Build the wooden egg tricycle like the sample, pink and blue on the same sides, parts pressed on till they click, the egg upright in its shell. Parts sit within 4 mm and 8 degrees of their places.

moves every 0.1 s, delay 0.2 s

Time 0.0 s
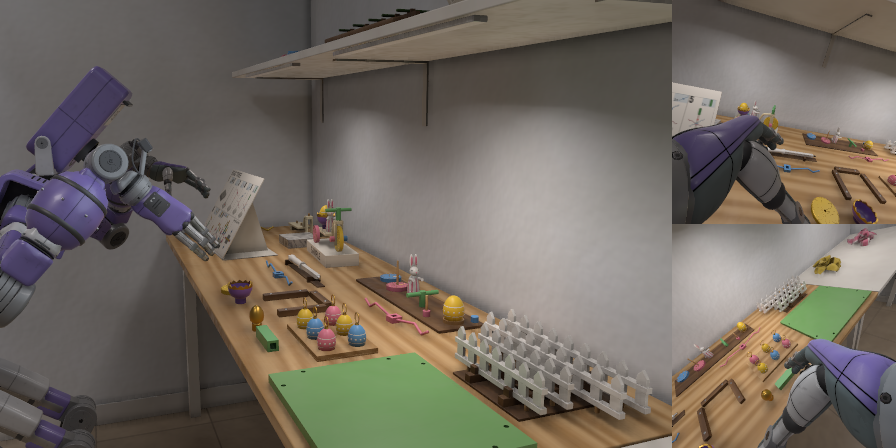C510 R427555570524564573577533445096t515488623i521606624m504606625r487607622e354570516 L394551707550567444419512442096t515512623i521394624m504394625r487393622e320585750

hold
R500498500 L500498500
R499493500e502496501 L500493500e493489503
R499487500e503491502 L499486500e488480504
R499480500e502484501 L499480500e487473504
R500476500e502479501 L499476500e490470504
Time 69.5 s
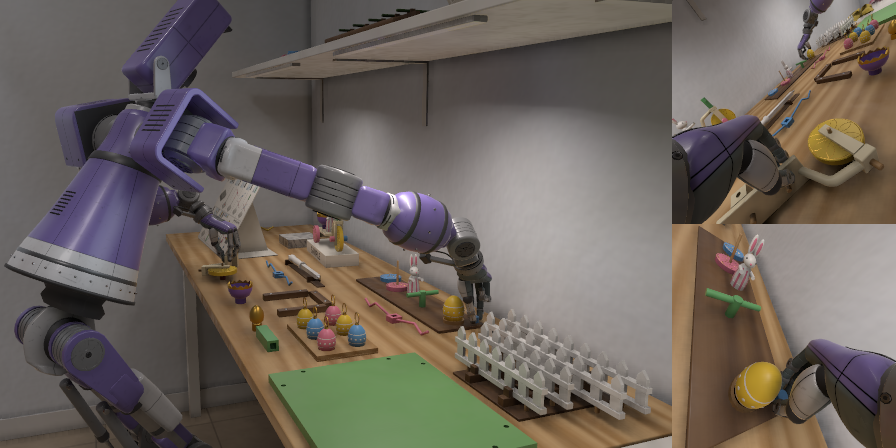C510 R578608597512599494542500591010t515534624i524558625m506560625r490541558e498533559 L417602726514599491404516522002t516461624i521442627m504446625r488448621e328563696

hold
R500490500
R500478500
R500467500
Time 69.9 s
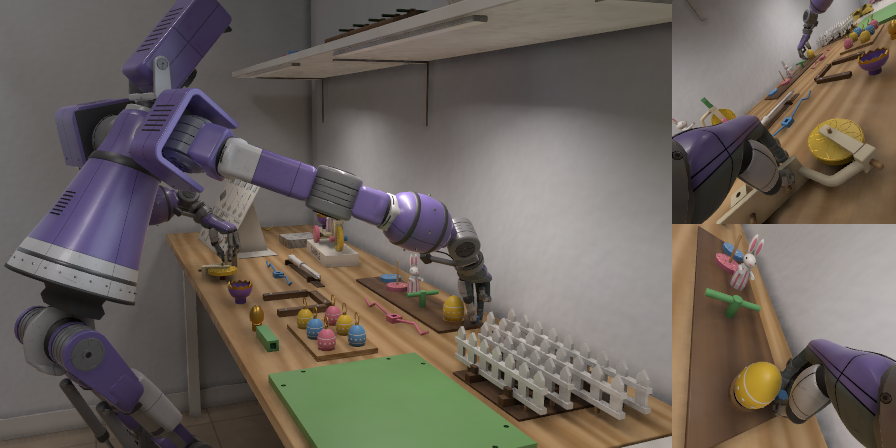C510 R578608597512599494542500591010t515533624i524558625m506560625r490542556e499533559 L417602726514599491404516522002t516461624i521442627m504446625r488448621e328563696

R498462502e500476482
R492456506
R483455511500499500500
R469466520500497500500
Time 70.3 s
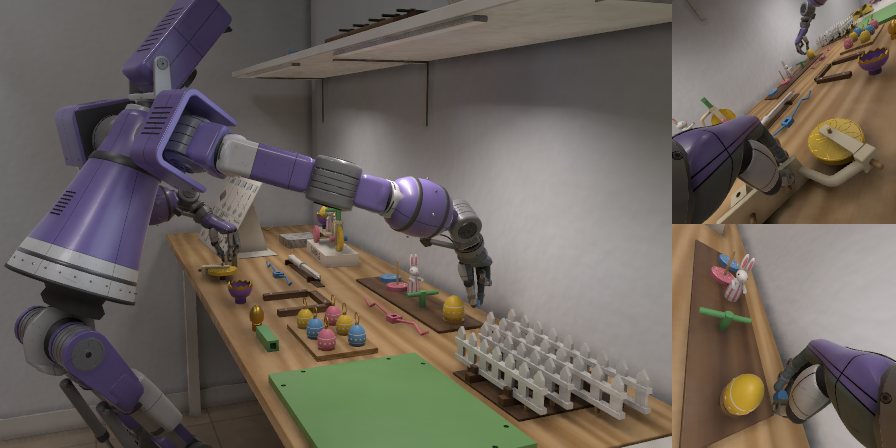C510 R577594598513599494542500591010t515534624i524558625m506560625r490542556e498523551 L417602726514599491404516522002t516461624i521442627m504446625r488448621e328564696

R458484528500496500500
R451495533500495501500
R451499532500495501500
R451501532500495501500
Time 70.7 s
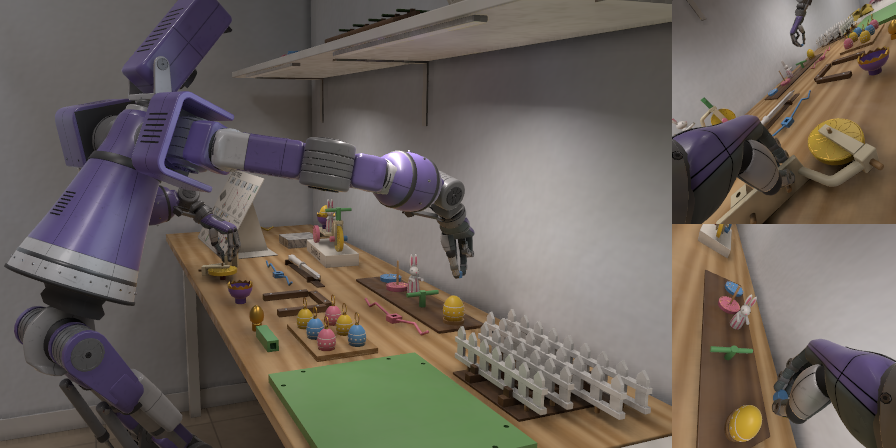C510 R566583605513599494539500592010t515534624i524558625m506560625r490542556e495518542 L417602726514599491404516522002t516461624i521442627m504446625r488448621e328564696

R450501533501495501500
R450500533501495501500
R451500532500496501500
R451500533500496501500
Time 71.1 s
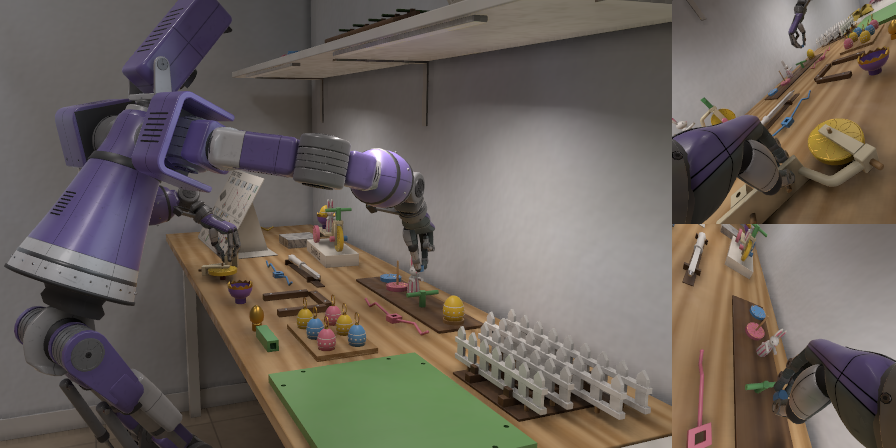C510 R546583618513599495532501595010t515534624i524558625m506560625r490542556e493516539 L417602726514599491404516522002t516461624i521442627m504446625r488448621e328564696

R451501533500495500500e506502511
R450501533500495500500
R450500534501495501500
R451501532500495501500
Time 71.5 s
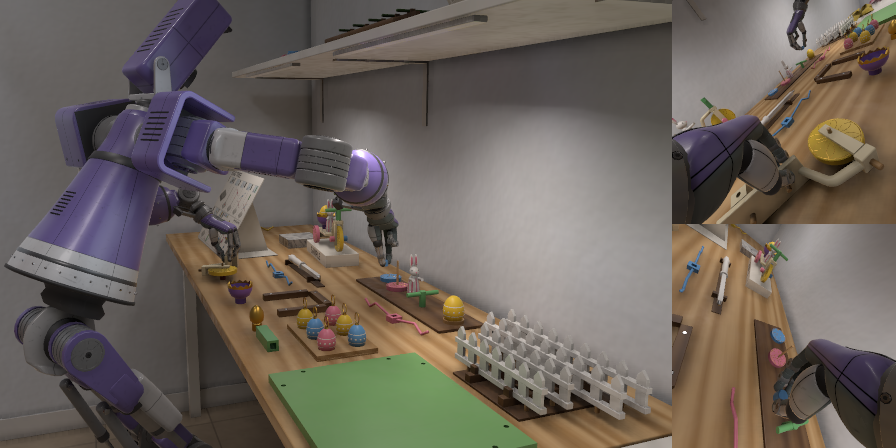C510 R526583631514599495527501596010t515534624i524558625m506560625r490542556e494517541 L417602726514599491404516522002t516461624i521442627m504446625r488448621e328563696

R451500532500495501500
R452500532500496500500e511510530
R450500533500495500500
R450500533500495500500
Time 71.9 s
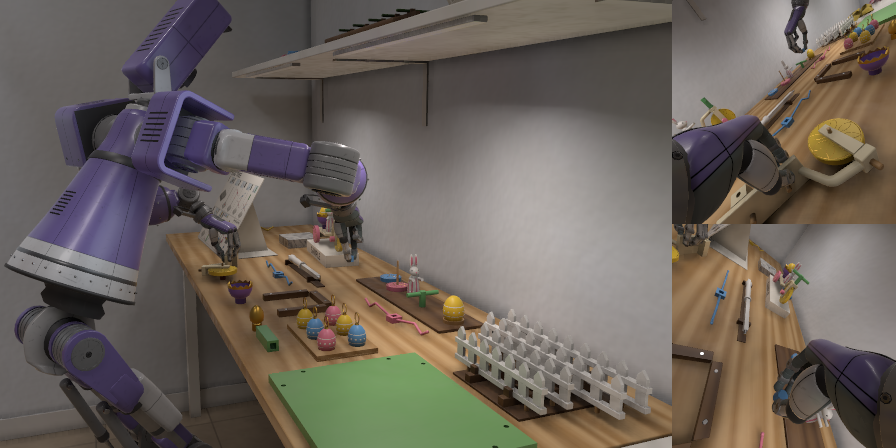C510 R506583645513599497520501598010t515534624i524558625m506560625r490542556e498521549 L417602726514599491404516522002t516461624i521442627m504446625r488448621e328563696

R451500532500496501500
R451500532500496501500
R451500532500495500500
R451500533500495500500e498514553
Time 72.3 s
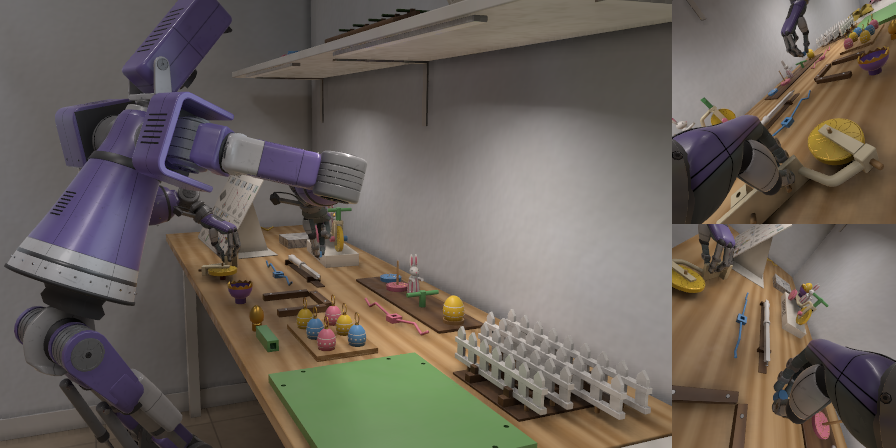C510 R485583659513599497514501599010t515534624i524558625m506560625r490542556e502527565 L417602726514599491404516522002t516461624i521442627m504446625r488448621e328564696

R452500532501495500500e494512554
R452500532501495500500e490511554
R450501532500495500500
R451500533500495500500
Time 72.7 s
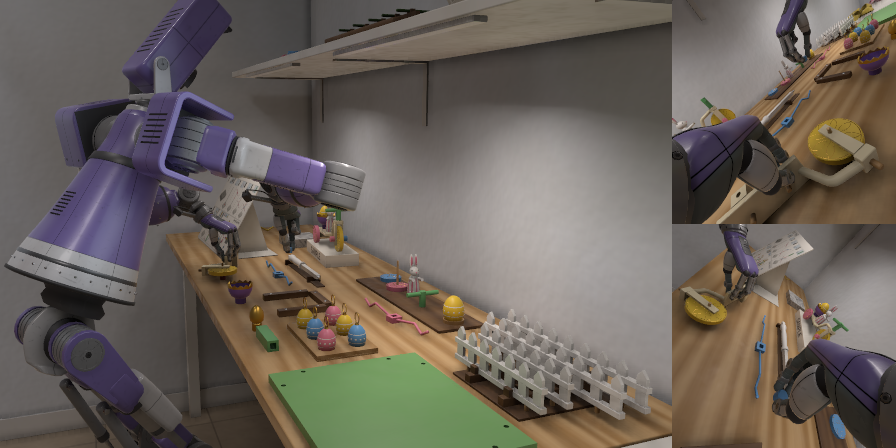C510 R463583674514599499506500600010t515534624i524558625m506560625r490542556e500534592 L417602726514599491404516522002t516461624i521442627m504446625r488448621e328564696

R450501532500495500500
R450500532500496500500e473507552
R450500533500496500500e470504550
R452500533501495500500e468502545
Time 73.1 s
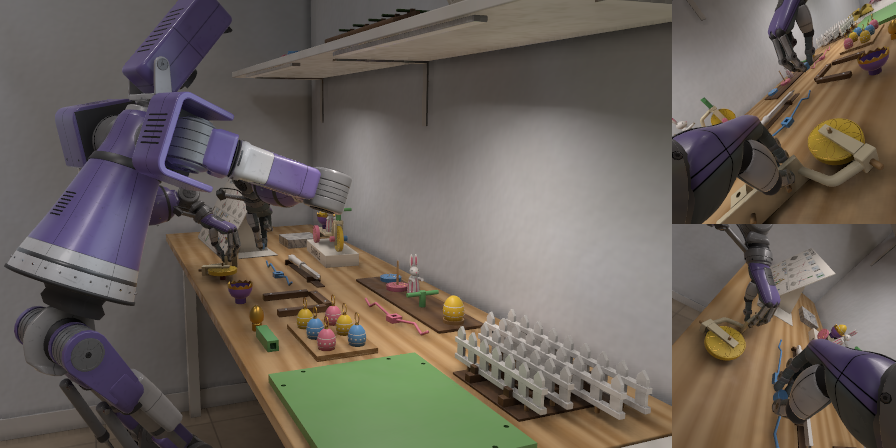C510 R445583685514599499500501600010t515534624i524558625m506560625r490542556e494538609 L417602726514599491404516522002t516461624i521442627m504446625r488448621e328564696

R453503531501495501500e466504540
R461515525501496501500
R471528518500497500500
R484531510t500509498i499495499r500501499
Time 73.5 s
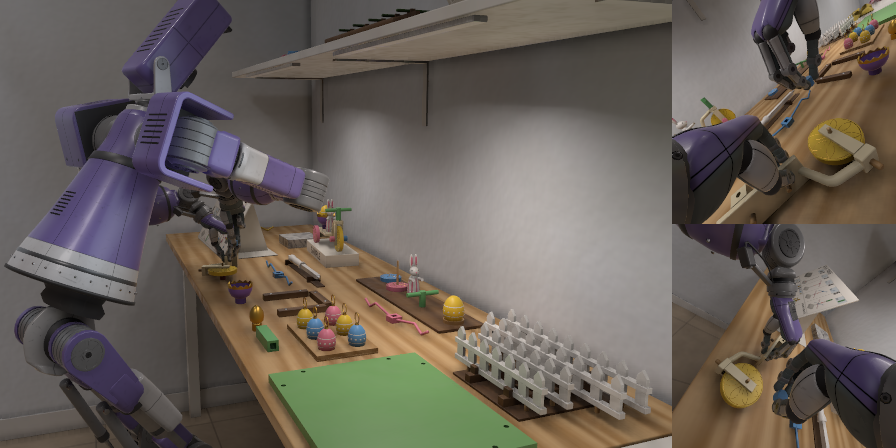C510 R425583699514599500494501600010t515534624i524558625m506560625r490542556e480539628 L417602726514599491404516522002t516461624i521442627m504446625r488448621e328563696

R495524504
R500514500
hold
hold
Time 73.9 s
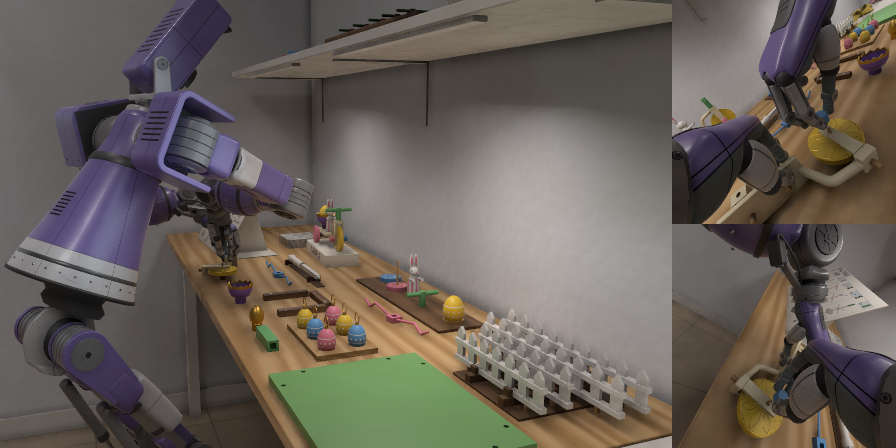C510 R417594704514599500491501600011t515533624i524558626m506560625r490543556e472545633 L417602726514599491404516522002t516461624i521442627m504446625r488448621e328564696

hold
R500500500502500500500
R499501499503500499500
R499502499503500499500
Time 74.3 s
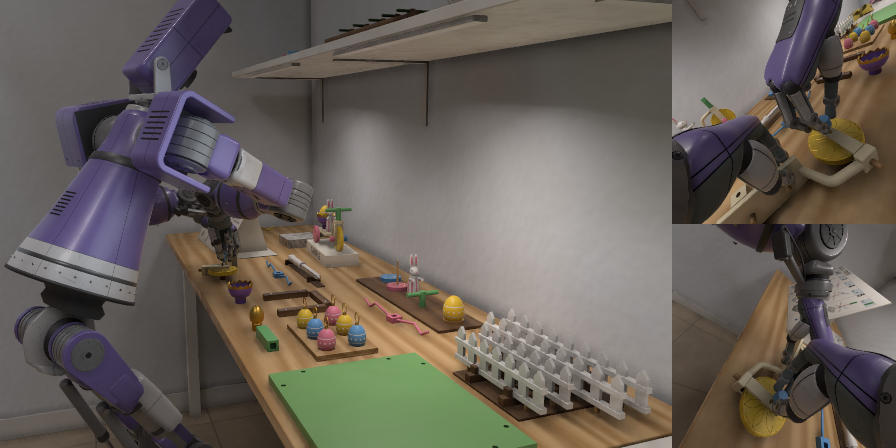C510 R417596704514599501491500600010t515533625i524558626m506560625r490543555e472546632 L417602726514599491404516522002t516461624i521442627m504446625r488448621e328564696

R499501499503500499500
hold
R500501500
R500502500
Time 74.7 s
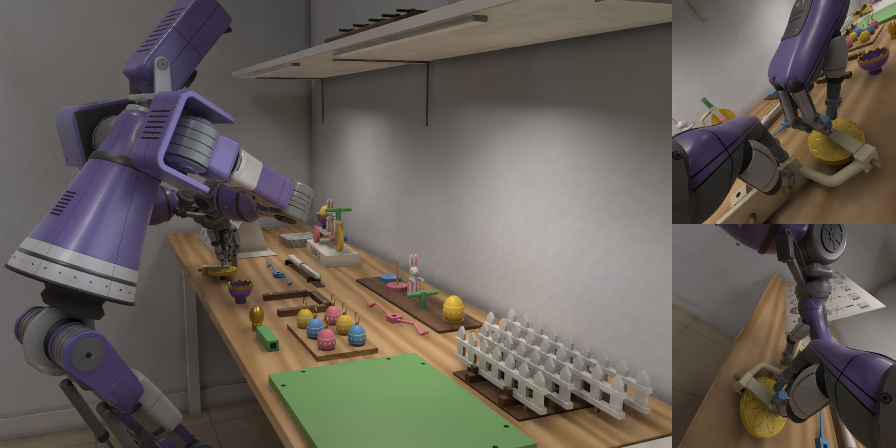C510 R417596704515599505491496600010t515533625i524558626m506560625r490543555e473547631 L417602726514599491404516522002t516461624i521442627m504446625r488448621e328564696

R500504500
R500504500
R500504500
R500503500
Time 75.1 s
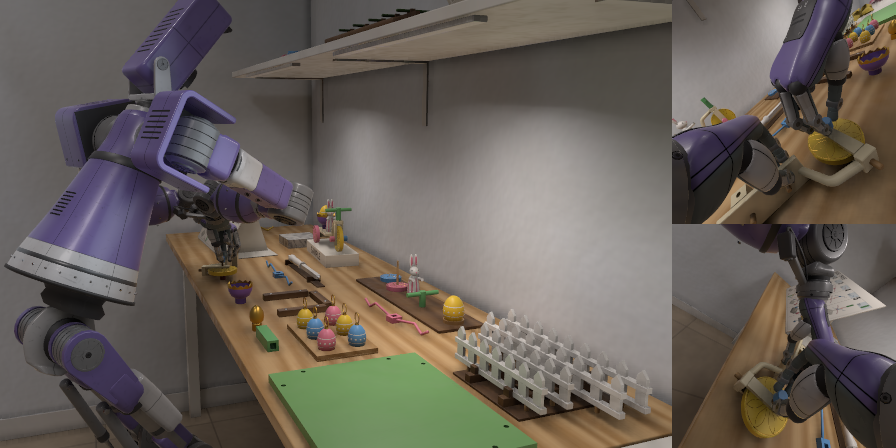C510 R417597704515599505491496600010t515533625i524558626m506560625r490543555e472548631 L417602726514599491404516522002t516461624i521442627m504446625r488448621e328564696

hold
hold
hold
R500502500t501505499i499497499m500498499
R500503501t500501500i500499500m500499500
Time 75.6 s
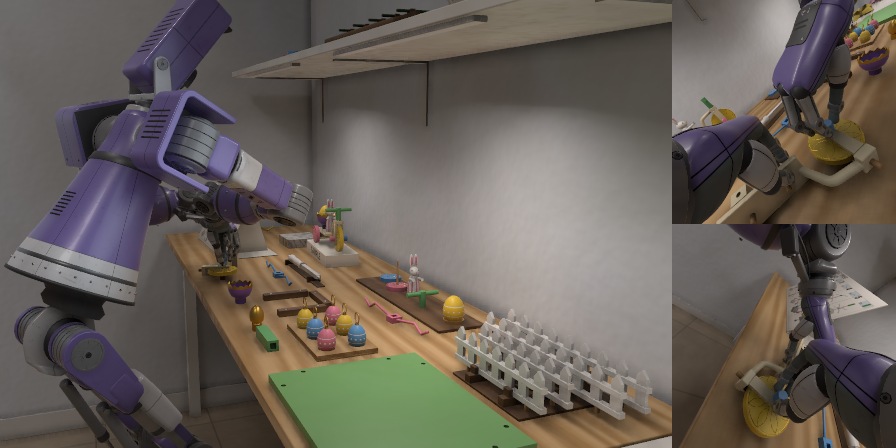C510 R417598704515599505491496600010t515533625i524558626m506560625r490543555e472548631 L417602726514599491404516522002t516461624i521442627m504446625r488448621e328564696

Rt500499500i500501500m500501500
R500500500t500499500i500502500m500502500
R500493499t500498500i500503500m500503500e503494502
R501486500500500502500t500498500i500503500m500503500e505491502
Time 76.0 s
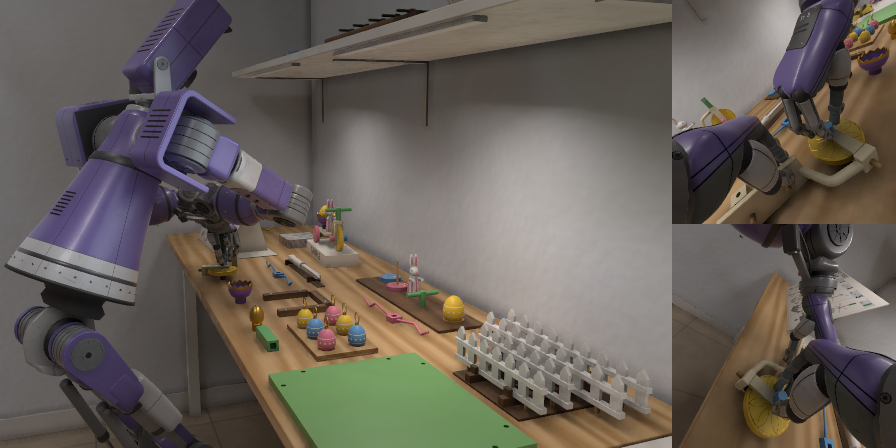C510 R417599704515599505491496600013t514531625i524558626m506561625r490543555e472549631 L417602726514599491404516522002t516461624i521442627m504446625r488448621e328564696

R501488500499500504500t500494500i500509500m500507500r500498504
R502495500498500506500i500507500m500505500r500499505
R503499500497500507500r500499505
R503500500497500507500t501499500r500499506
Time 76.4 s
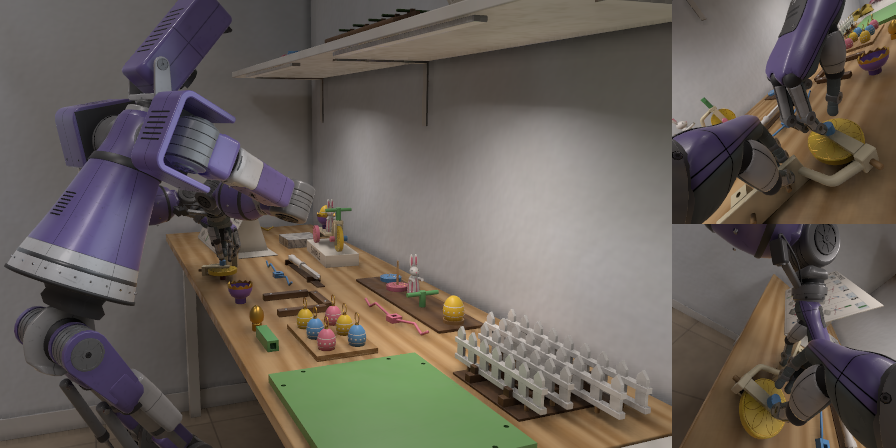C510 R417595704511599505491496600023t514527625i524565626m506566625r490542557e474546631 L417602726514599491404516522002t516461624i521442627m504446625r488448621e328564696

R502500500498500506500r500499505
R502500500498500506500r500499504
hold
hold
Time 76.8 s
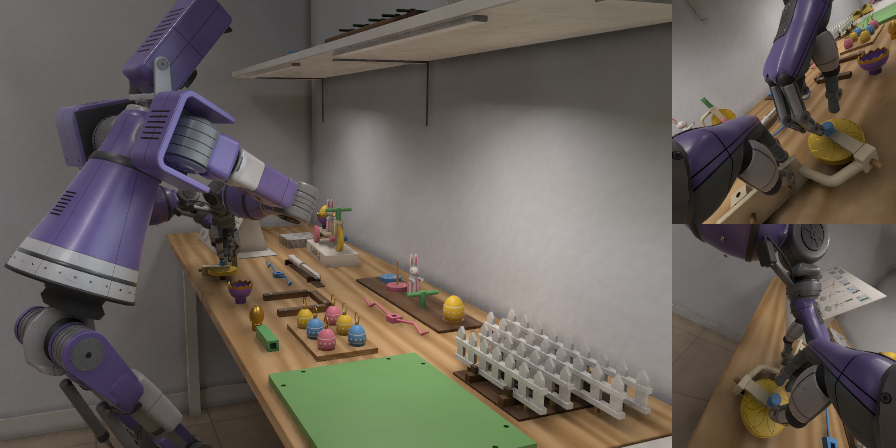C510 R417595703502600501491499600028t515525625i524568626m506568625r490541564e475547629 L417602726514599491404516522002t516461624i521442627m504446625r488448621e328564696

R500500500
hold
Rt500505500i500495500m500497500
Rt500507500i500493500m500495500
R499501499t500507500i500493500m500495500
Rt500506499i500493499m500495500
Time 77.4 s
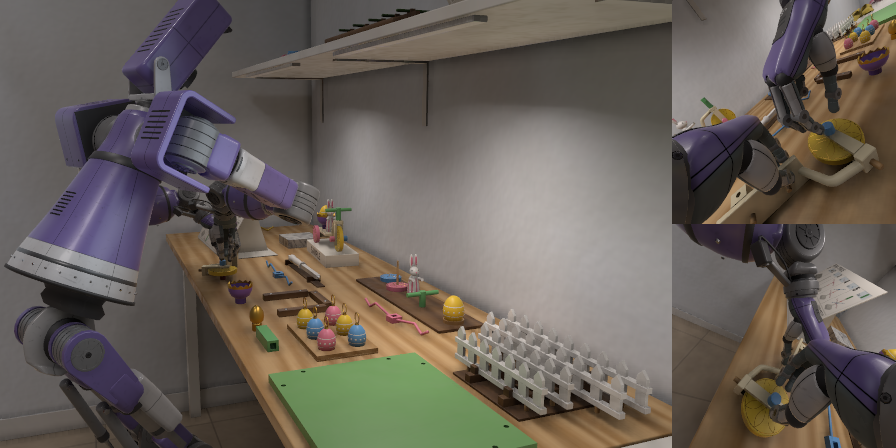C510 R418595703500600500491500600023t515528625i524565626m506566625r490540566e476547628 L417602726514599491404516522002t516461624i521442627m504446625r488448621e328564696

Rt500506499i500493499m500495500
Rt500505500i500494500m500495500
Ri500495500m500495500
Rt500504500i500495500m500495500
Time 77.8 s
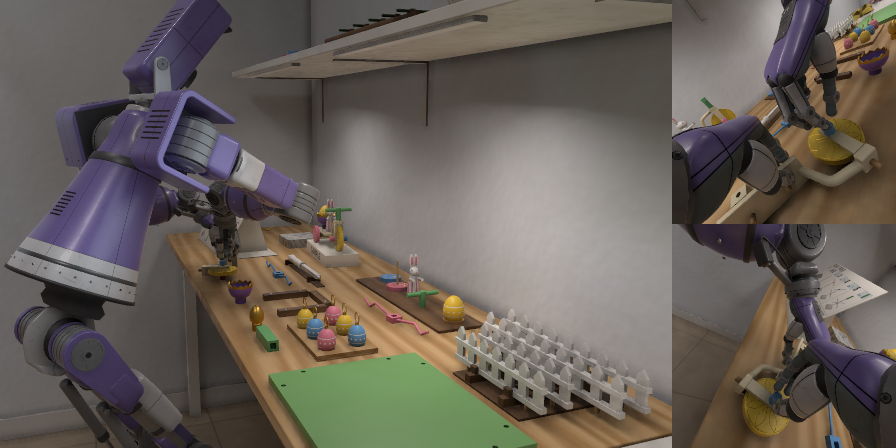C510 R417595703500600500491500600009t515535624i524557625m506561625r490540566e476547628 L417602726514599491404516522002t516461624i521442627m504446625r488448621e328564696

Rt500505500m500495500
R500502501t500505500m500495500
R500505500t500504499i499497499m500498499
R500507500t501509497i498495498m500496498r500500498
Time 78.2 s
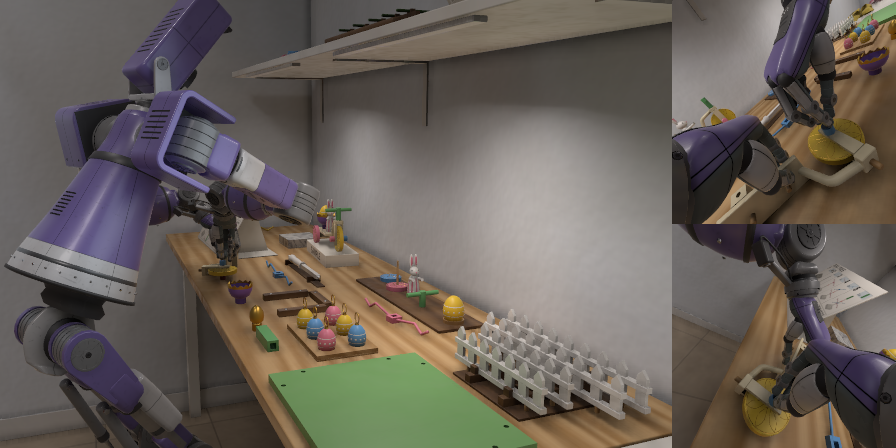C510 R417595703500600500491500600000t515540625i524551626m506554626r490540566e476547628 L417602726514599491404516522002t516461624i521442627m504446625r488448621e328564696

R501506499t501514494i498493497m500494496r500500497
R501507499t500506498i499497499m500498499r500500497
R501509499i499495499r500500497
R501510499t501510496i498493498m500496499r500500497
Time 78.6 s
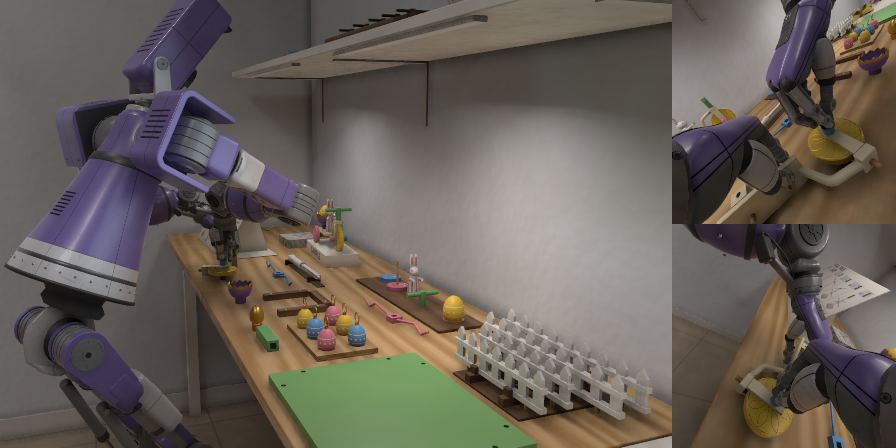C510 R417596703499600501491499600000t515543624i524550625m506551624r490540564e476548627 L417602726514599491404516522002t516461624i521442627m504446625r488448621e328564696

R501511498t502514495m500495498r500500497
R501512497r500501497
Ri498494497r500501497
hold
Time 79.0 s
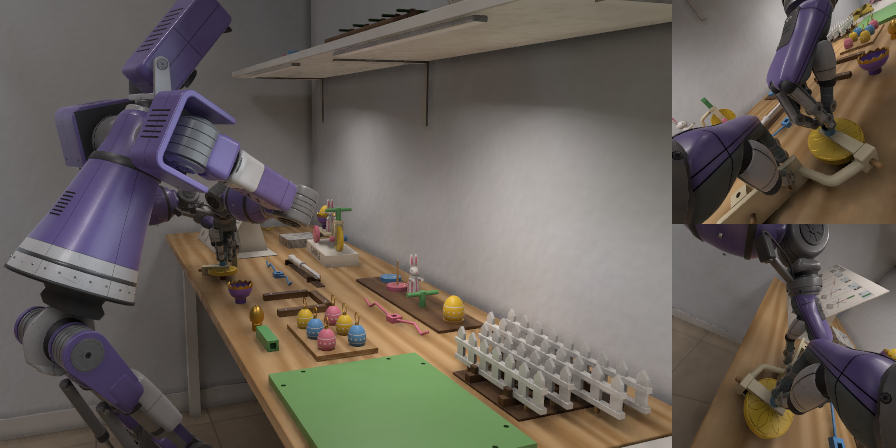C510 R417597703499600502491498600000t515542624i524548625m506550624r490540560e476549627 L417602726514599491404516522002t516461624i521442627m504446625r488448621e328564696

Rr500501498
hold
Ri498494498r500501499
Rr500501499
